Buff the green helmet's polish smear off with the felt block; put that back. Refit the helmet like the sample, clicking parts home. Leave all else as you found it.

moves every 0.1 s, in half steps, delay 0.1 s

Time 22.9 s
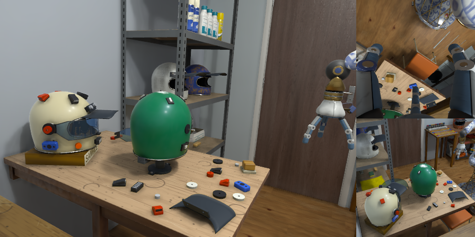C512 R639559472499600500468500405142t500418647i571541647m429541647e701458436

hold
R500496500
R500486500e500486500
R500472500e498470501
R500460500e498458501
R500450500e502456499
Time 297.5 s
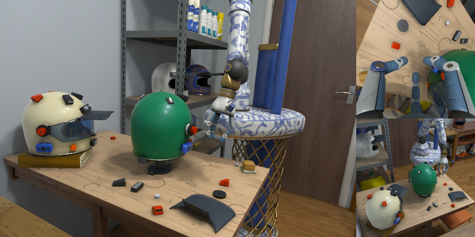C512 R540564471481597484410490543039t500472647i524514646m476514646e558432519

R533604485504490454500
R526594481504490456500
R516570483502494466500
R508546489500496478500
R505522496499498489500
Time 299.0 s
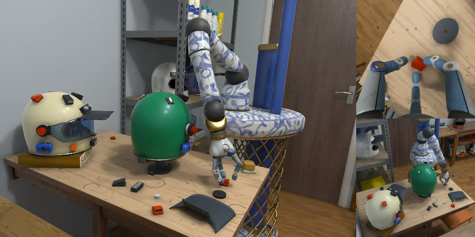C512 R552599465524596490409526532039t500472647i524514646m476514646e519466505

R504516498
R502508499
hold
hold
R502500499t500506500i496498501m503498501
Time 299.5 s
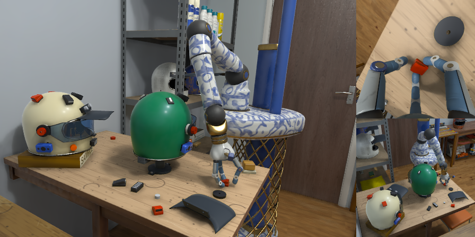C512 R552602465524597490409526532038t500472647i524513646m477513646e520468502

R502496499t500511500i492495501m508495501
Rt500510500i491495501m509495501
Rt500502498i496498498m504498498
Rt500504496i490496494m509496494
Rt500508494i483492489m516493490
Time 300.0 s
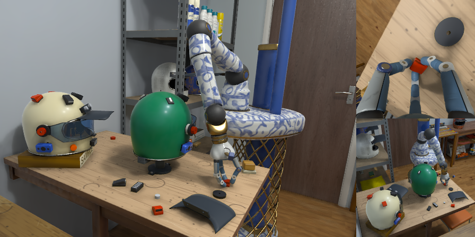C512 R552601465524597490409526532026t500482646i520510647m480510647e520468503

Rt500510495i482492490m517492490
R500498500t500507497
R500496500i483495492m517494492
R498488501
R493472503
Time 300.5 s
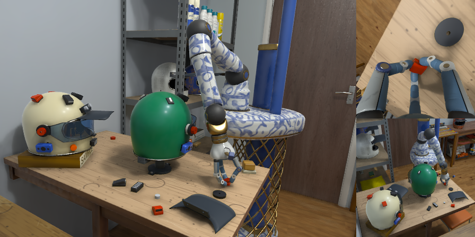C512 R552601465524596490409526532022t500485643i519507645m481508645e520468503

R489458505m517495492
R489456505
R491466504e495478527
R495480503e498488514
Re500496504
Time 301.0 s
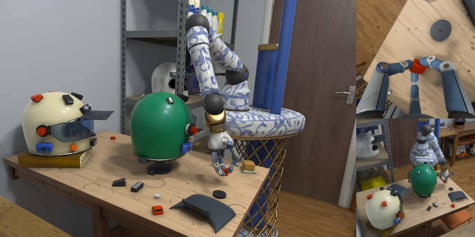C512 R550591466524597490409526532022t500485643i519507645m481508645e518462510

Ri482495491
hold
R498498501
R494488501
R487472500503504501500i482496491m518495492
R475444499508508503500
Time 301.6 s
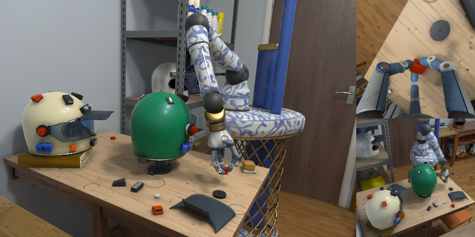C512 R549590466524597490409526532021t500485643i519507645m481508645e517460512

R463422497512512506500e498460552
R456408496512514507500i482496492e502456556
R451404495512516507500e503462554
R447404492513518509500m518496492e512462543
R445404491514520511500e515468535
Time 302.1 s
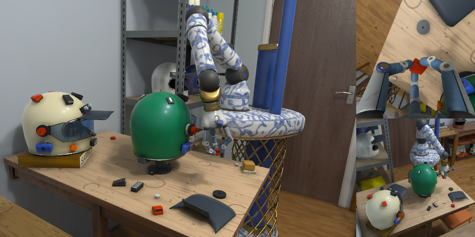C512 R539570466518598496412518544021t500485643i519508645m480508645e518450524

R444406489514522515500e517474523
R439410489515524517500
R436412491517526521500
R432414492520530524500
R428420499520534528500t500505498m519495492
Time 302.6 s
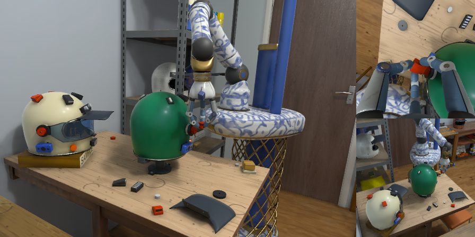C512 R523545464505600507422500562021t500486643i519508645m481509645e524442530

R424428507521536530500i481496491
R425436520522536532500m519495491
R429446527520534533500
R446462526515526526500
R467480520510516517500
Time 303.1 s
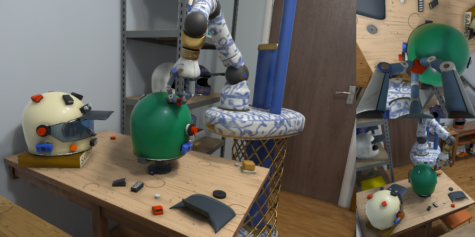C512 R504527468485595526449470581021t500486643i519508645m481509645e530440526

R485492510506508508500
Ri481496491
R498500501
hold
Rm520495491
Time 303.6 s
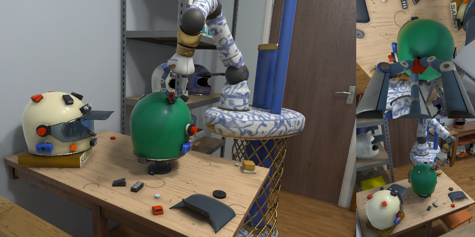C512 R499524471480593532458463583021t500486643i518509645m481509645e531440525

Rt500504498
hold
hold
R499502503502498499500t500499500i487500495m514497494
R499506503
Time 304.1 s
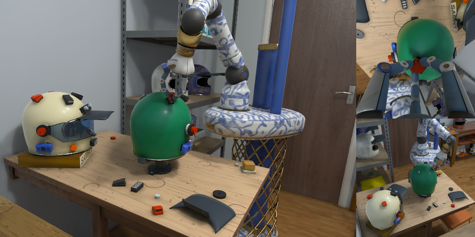C512 R499524471480593532458462583021t500486643i518508645m481509645e531440525

R496512506502498499500
R497514508504498498500
R497512508
R496508506
R496506506
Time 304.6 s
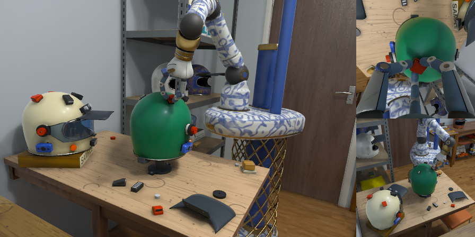C512 R498527472481592534456461581022t500484643i518508645m481509645e530441525

Rt500503499i485499494m516497493
Rt500505498i484499493m517497492
Rt500507497i482498492m519496491
hold
Ri482499493m518496492
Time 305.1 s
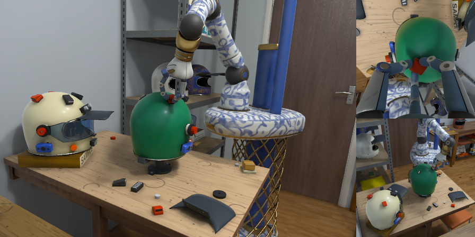C512 R498527472480592534456461581021t500485644i518507644m481508644e530441525

hold
hold
R497502504
R497500504
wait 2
R497500504
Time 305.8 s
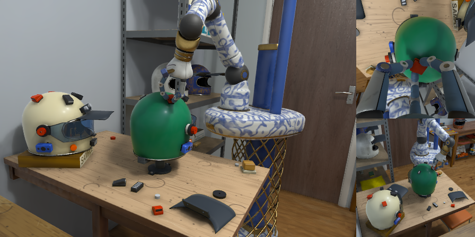C512 R498527473480592534456461581021t500486643i518508645m481509645e530441525

R499500503i481498492
hold
hold
R499500503t500512493i472493485m527490484
R499498503t500519488i465488476m535485475
R498496505t500519488i465488475m535485474
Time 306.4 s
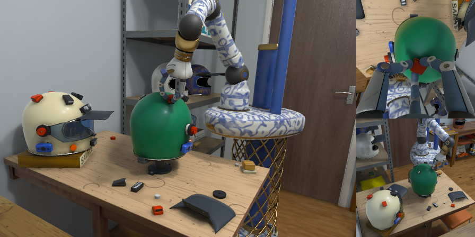C512 R498527473480592534456461581020t500486643i518508645m481509645e530441525

Ri465488475
R498500505t500517490m536485473
R498504505i464488475
R495508509
R494512512
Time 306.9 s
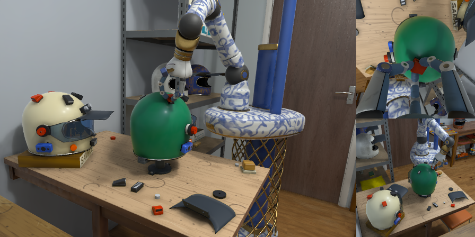C512 R498527473480592534456461581019t500488642i518508644m482509644e530440526

R492514515
R491518518t500519488i467484476m533483476
R490520520
R490522520
hold
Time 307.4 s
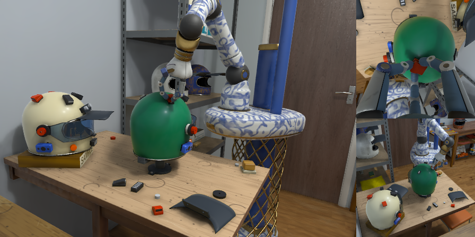C512 R497527474479592533456461581018t500487642i518506644m482507644e530440526

hold
R489522519
R490522520
R489524523
hold
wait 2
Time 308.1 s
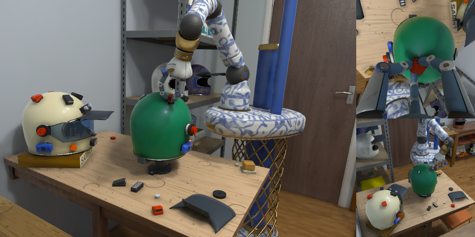C512 R497527474479592532456462581019t500486642i518505643m482506644e530439527

R486524522
hold
R483524521
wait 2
R487526519510502502500
R488528517514500507500
R488526521507498506500
R490524525495494503500
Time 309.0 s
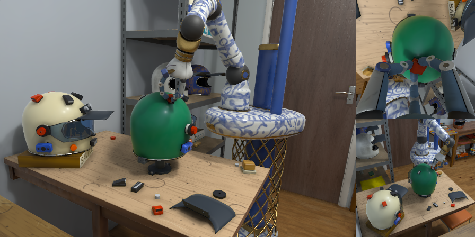C512 R497527474477590536457457579018t500487641i518505643m482506644e530440525

R487522528488496499500
R484520527489500492500
R483520524493506486500
R480520523499510483500
R480522518508512485500
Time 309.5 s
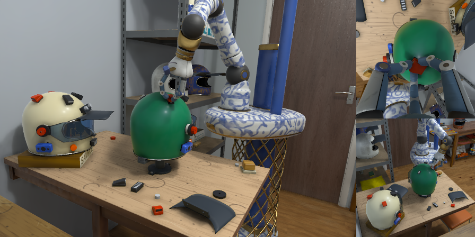C512 R497527474478594526454466582019t500485642i518504643m482505643e532437530

R481524516515510490500
R483526515519508498500
R485528514518504505500
R488528517513498509500
R491526518508494512500
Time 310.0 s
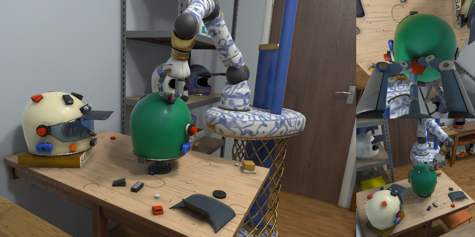C512 R497527474484592536457460581019t500485642i518504643m482505643e528442525

R488524521498496505500
R486522522492500497500
R484522523493500494500
hold
hold
